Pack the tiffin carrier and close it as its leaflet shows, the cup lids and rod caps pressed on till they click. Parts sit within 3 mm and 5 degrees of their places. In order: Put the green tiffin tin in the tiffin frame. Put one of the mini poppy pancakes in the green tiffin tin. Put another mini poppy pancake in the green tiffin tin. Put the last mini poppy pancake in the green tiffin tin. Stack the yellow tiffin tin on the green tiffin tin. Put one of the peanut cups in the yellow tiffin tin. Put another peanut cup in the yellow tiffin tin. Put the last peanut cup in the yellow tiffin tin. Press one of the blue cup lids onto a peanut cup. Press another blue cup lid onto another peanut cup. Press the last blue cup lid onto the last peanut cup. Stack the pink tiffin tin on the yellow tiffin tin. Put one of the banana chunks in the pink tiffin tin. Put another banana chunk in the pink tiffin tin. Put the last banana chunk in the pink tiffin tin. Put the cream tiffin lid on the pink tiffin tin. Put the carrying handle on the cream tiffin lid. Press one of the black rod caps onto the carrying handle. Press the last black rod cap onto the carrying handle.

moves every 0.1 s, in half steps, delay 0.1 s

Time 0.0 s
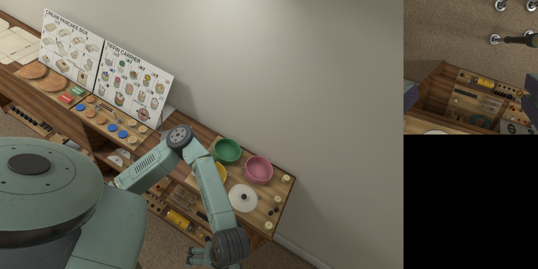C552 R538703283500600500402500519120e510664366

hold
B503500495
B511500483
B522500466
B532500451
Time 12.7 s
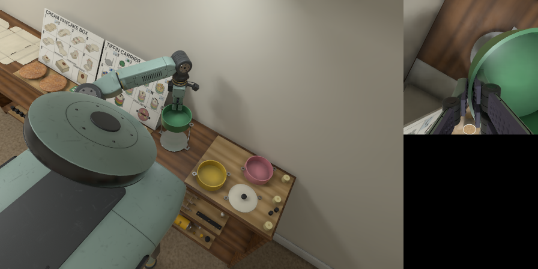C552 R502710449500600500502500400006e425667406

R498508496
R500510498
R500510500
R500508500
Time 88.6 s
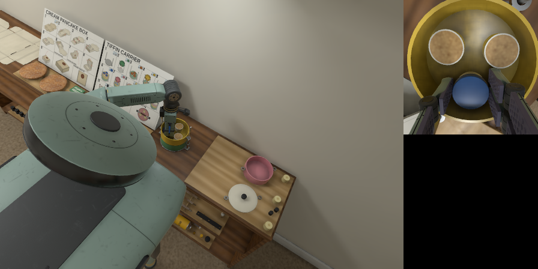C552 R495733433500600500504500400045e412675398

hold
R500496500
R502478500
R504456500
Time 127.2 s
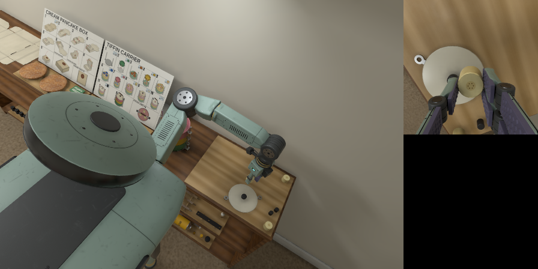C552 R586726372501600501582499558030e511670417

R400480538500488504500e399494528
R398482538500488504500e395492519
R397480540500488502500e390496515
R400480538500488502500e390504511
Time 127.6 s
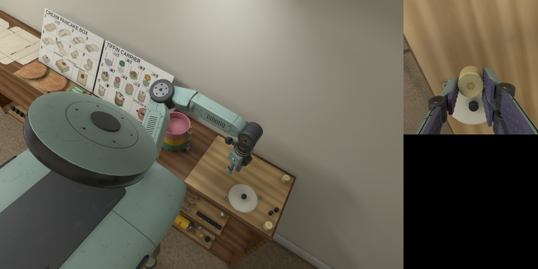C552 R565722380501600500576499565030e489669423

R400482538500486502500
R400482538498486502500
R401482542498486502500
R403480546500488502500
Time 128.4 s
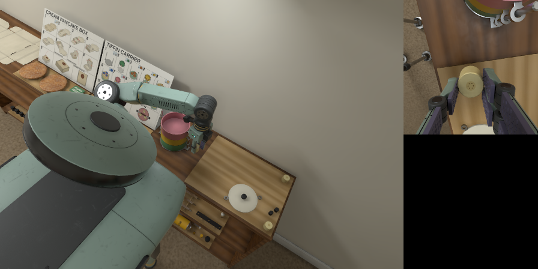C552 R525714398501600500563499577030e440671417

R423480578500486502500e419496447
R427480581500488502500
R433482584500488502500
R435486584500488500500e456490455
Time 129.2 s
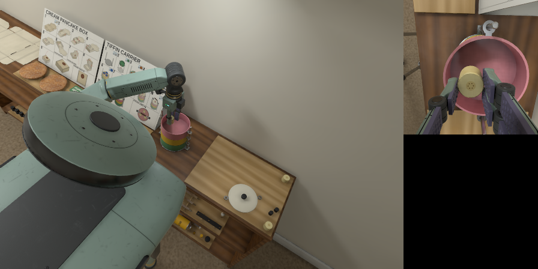C552 R496709429500600499549501587030e415672400

R493518511
hold
hold
hold
hold
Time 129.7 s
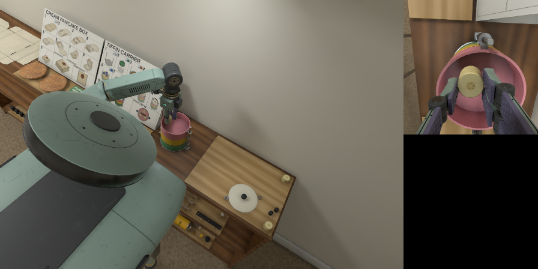C552 R495712432500600500548500588030e414674400

R500520500
R500540500
R500550500
R500544500
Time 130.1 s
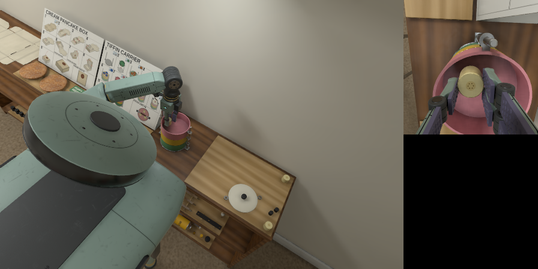C552 R495717432500600500548500588030e413676400

R500538500
R500526500
R500514500
R500506500500500500508
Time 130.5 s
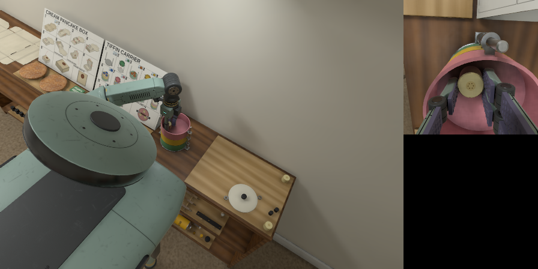C552 R495724432500600500548500588030e412679400

R500502500
hold
hold
hold
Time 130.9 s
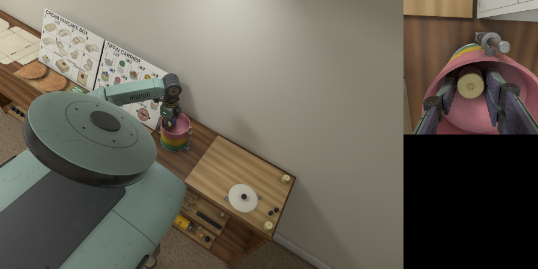C552 R495725432500600500548500588038e412680400

hold
R500470500
R500440500
R506412497e518462500
R517404492500500500508e528456505
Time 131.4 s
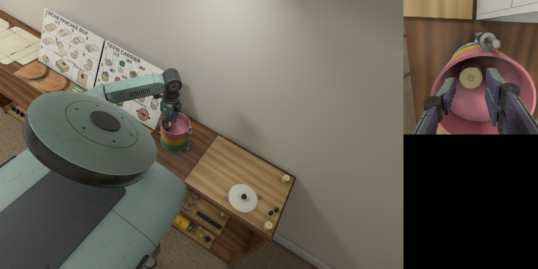C552 R495716432500600500548500588038e413677400

R547422477
R574452462
R593490453
R600514450
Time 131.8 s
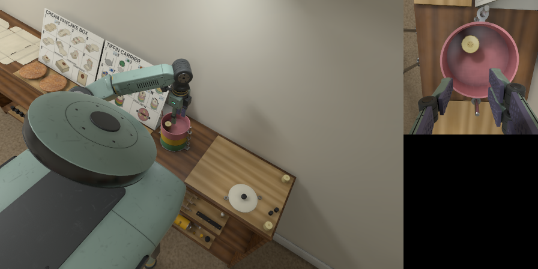C552 R506702426500600500548500588046e420667402

R600526450e572476538
R600528450e580486541
R598528450e585508551
R600528450e593510550
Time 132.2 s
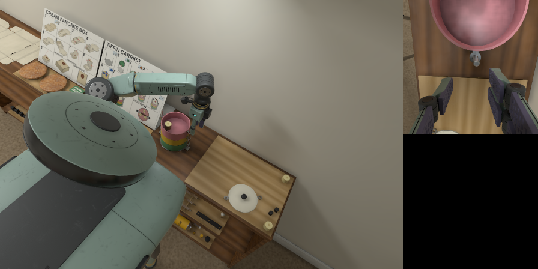C552 R527707416499600500548500588046e436661410

R602528450e597498538
R598528450e601506535
R598528448e607520535
R602530448e610516526
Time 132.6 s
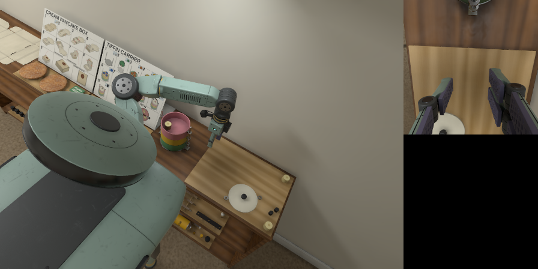C552 R547713405499600500548500588046e456662418

R600528450e608502509
R600526450e605484493
R599526454e599462474
R601526458e596458464
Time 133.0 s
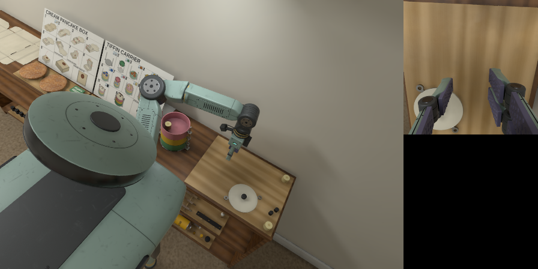C552 R568719395499600500548500588046e479663421

R604526465e600474462
R605526473e602496468
R611526479e603518475
R610524487e602548485
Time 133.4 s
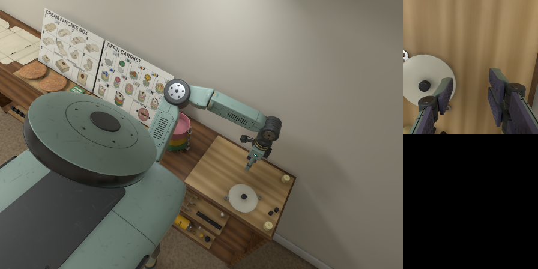C552 R590724388499600500548501588046e501658414

R613524494e606574487
R613526500e601568474
R612526504e599552456
R612524506
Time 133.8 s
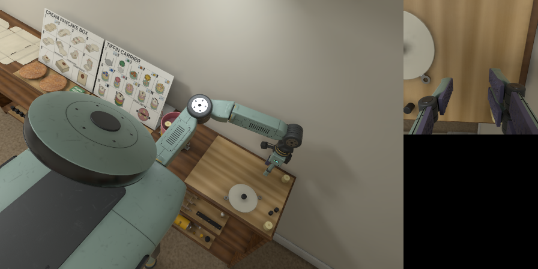C552 R613729386499600499548501588046e523669410

R604522507
R596522506
R576516506
R554510506
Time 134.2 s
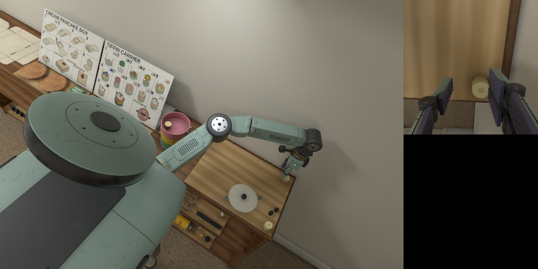C552 R634734386499600499548501588046e543678396

R525504507
hold
hold
hold
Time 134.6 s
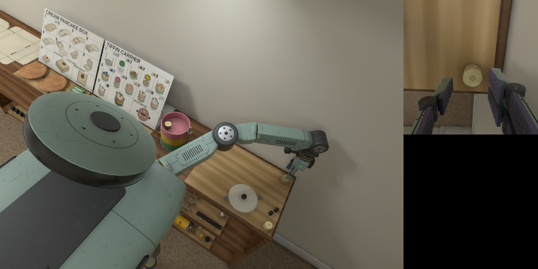C552 R639735387500600500548500588046e549682389

hold
hold
R500522502
R502542502
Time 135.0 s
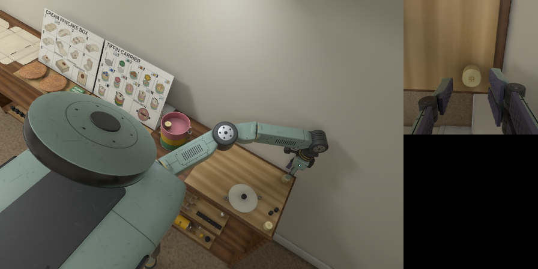C552 R639735387500600500548500588046e549681389

R502554502
R500550502
R500542502
R500530500
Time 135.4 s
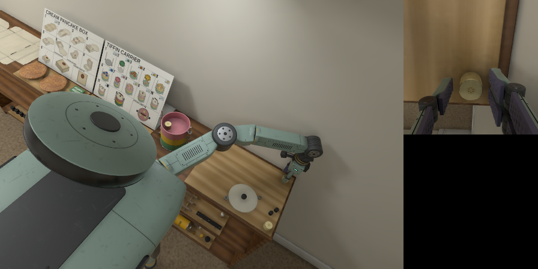C552 R639745388500600500548500588046e549686391

R500514500
hold
hold
R500500500500500500482
hold
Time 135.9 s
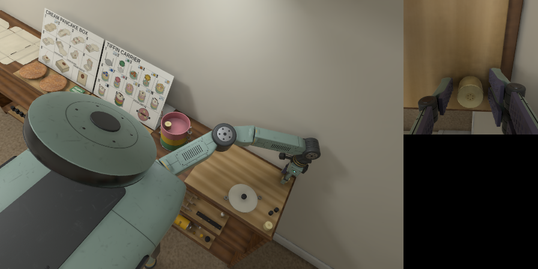C552 R639748388500600500548500588046e549687392

hold
hold
hold
hold
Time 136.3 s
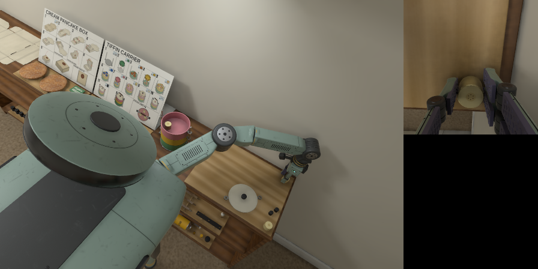C552 R639748388500600500548500588031e549687392

hold
hold
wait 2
R496474502
R488446503500502500500
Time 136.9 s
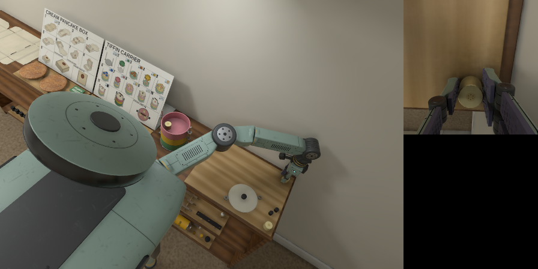C552 R639748388500600500548500588030e549687392

R459434512500506500500e460448532
R429442521500508500500
R409454529500510500500
R403462528500510502500
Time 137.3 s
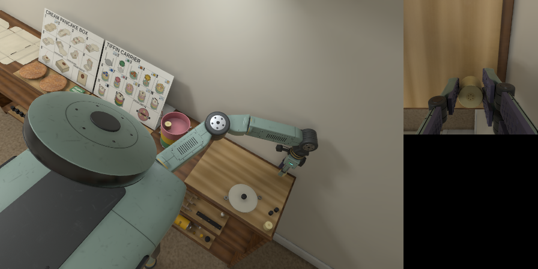C552 R629736391501600501552499586030e541678398

R398466530500512502500
R400466530498512502500
R398468530498512502500e408484551
R398466530498510502500e408500551
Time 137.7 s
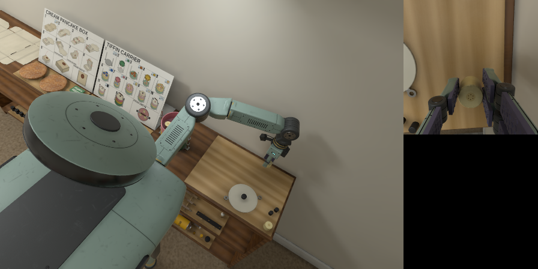C552 R608728397501600501559499581030e521669411

R398466530498510502500e407498543
R400466530500512502500e406486530
R398468530500512502500e405484522
R401466528500512502500
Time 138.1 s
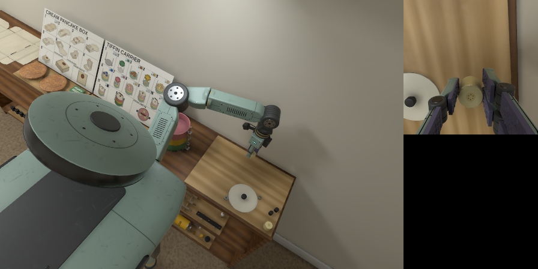C552 R587721402501600501565499576030e501667420

R401466528498512504500
R400466530500512502500
R400468530500510502500
R398466530500510502500e403502500
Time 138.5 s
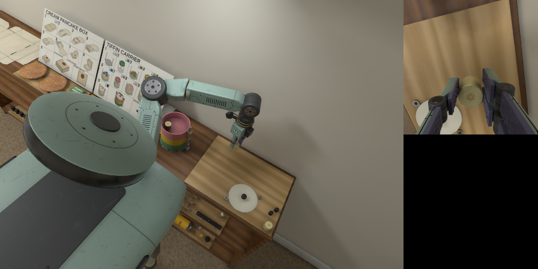C552 R567715408501600501571499570030e480664422

R401466528498512502500
R400468530498512502500
R400468530500512502500
R400466530500512502500
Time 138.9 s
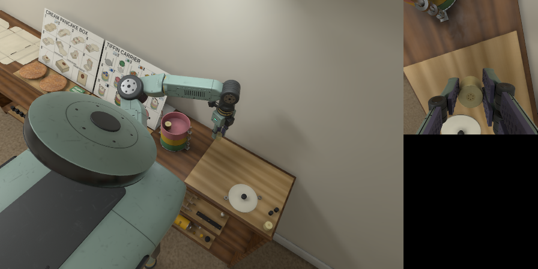C552 R546708414501600500576499565030e460665421

R398466530500512502500
R400466530500510502500
R398466530500510502500
R401470528498512502500
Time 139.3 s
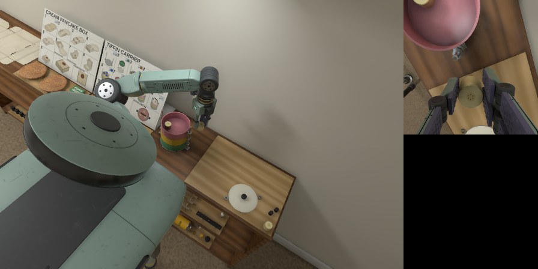C552 R526700420501600501581499559030e441667416

R405486528498512502500e426510460
R415508527500510502500e429498450
R442542518e442496456
R477568506e468512481
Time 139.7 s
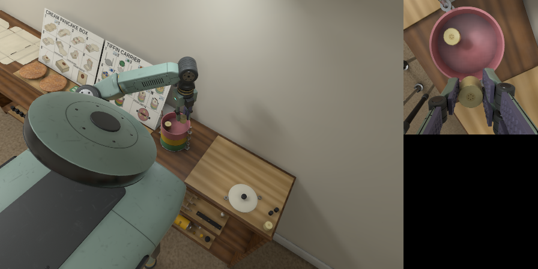C552 R507699425501600500585499552030e425669408

R496568502
R500550500
R500522500
hold
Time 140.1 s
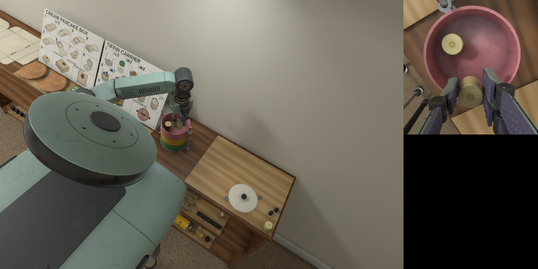C552 R506712426500600500585500552030e421673405

hold
R500520502
R500540502
R500548502
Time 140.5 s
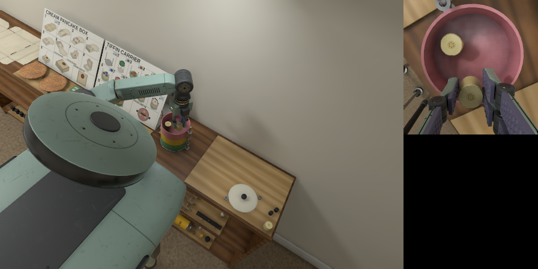C552 R506714426500600500585500552030e420674405

R500546500
R500536500
R500526500
R500514500
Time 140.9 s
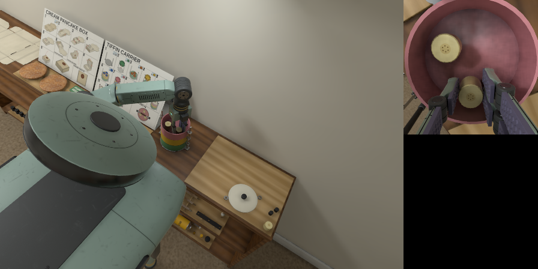C552 R506723426500600500585500552030e419678406

R500506500500500500508
hold
hold
hold
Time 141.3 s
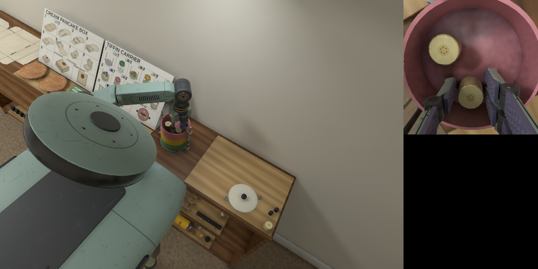C552 R506724426500600500585500552038e419678406

hold
hold
R500472500
R502444498
R504416496500502500500e514466497
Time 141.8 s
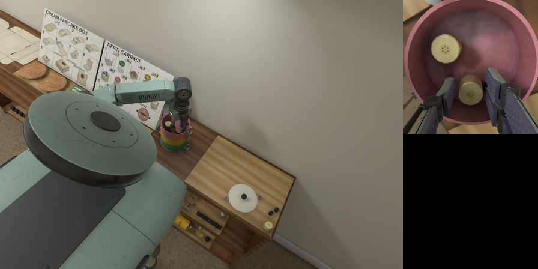C552 R506721426500600500585500552038e419678406

R509404491500504500508
R527412473500510500500
R547426453500516500500
R567456437500520502500
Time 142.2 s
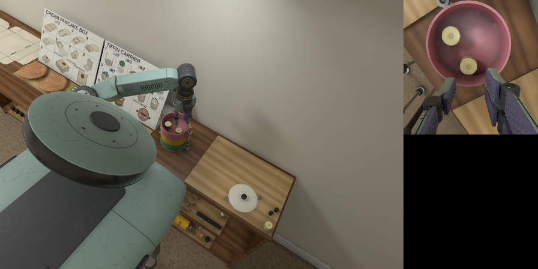C552 R509703422501600501588499548038e423669406

R574480427498524502500
R578498424498526500500e569478529
R578504426500526498500e572482528
R578510424500526500500e582496539
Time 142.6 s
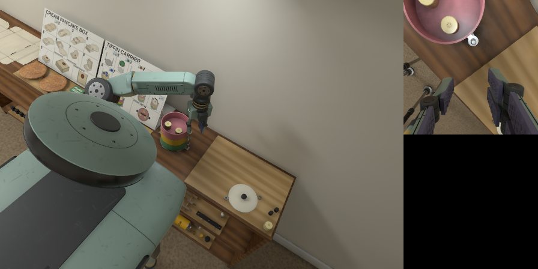C552 R525699408500600500595500532046e436662410

R579514422498526500500e594508544
R578520426498524500500e595506536
R576524427498524498500e599512530
R574528427500524498500e608520529
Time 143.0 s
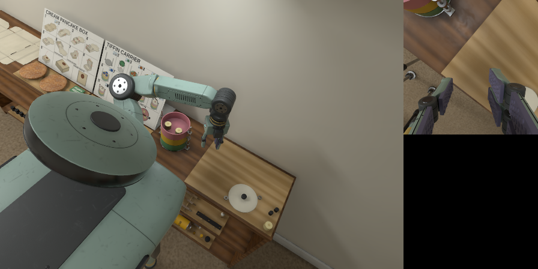C552 R541702392499600500599501515046e455661417

R574532427500524498500e606516521
R574536429498524498500e609524515
R576538427498524498500e618532510
R574538431500522500500e611524499
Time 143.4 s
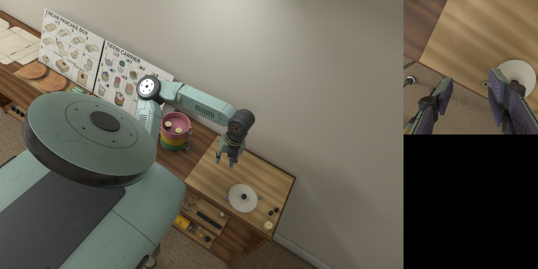C552 R556709377500600500600500497046e478664422

R574538429500524500500e608512485
R572536429500524498500
R574536429498524498500
R574536431498524498500
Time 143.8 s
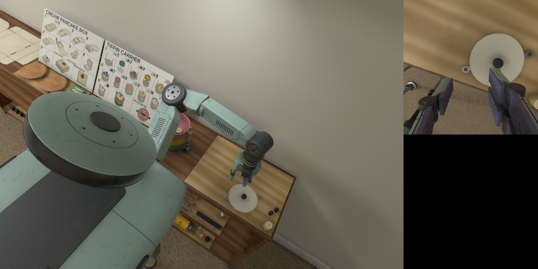C552 R572717362499600500598501480046e501668420

R572538431500524498500
R574538429500524498500e593520457
R574538431500522498500e587526455
R574538429498524498500
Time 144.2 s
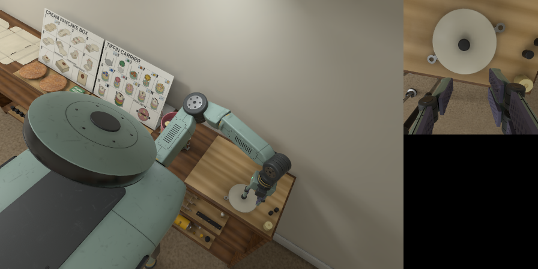C552 R587724347499600500593501463046e521670411

R571536433498524498500
R569534435500522498500
R564532442500520498500
R549524457500516498500
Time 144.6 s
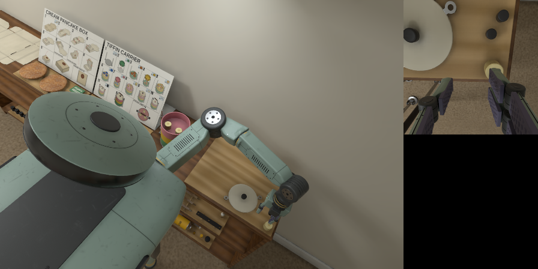C552 R601732333499600500586501449046e538675399

R533518469498510498500
R517508488
R506502497500502498500
hold
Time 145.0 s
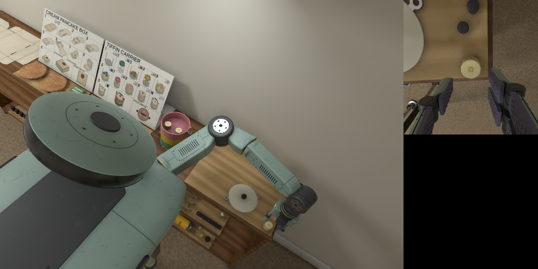C552 R608735327499600500582501443046e545678392

hold
R502520502
R502542502
R500554502
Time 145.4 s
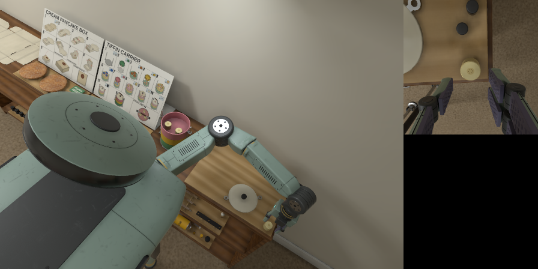C552 R608737328500600500582501443046e545678392

R500552502
R500540502
R500528500
R500514500
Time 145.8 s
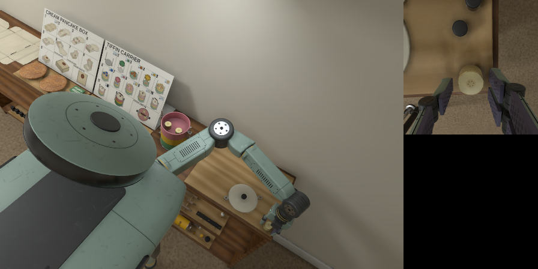C552 R608747328500600500582501443046e546683393

hold
hold
R500500500500500500482
hold
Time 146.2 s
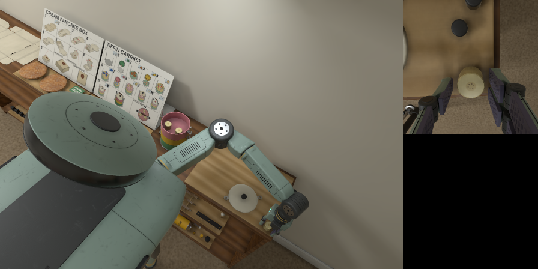C552 R608748328500600500582500443046e546684394

hold
hold
hold
hold
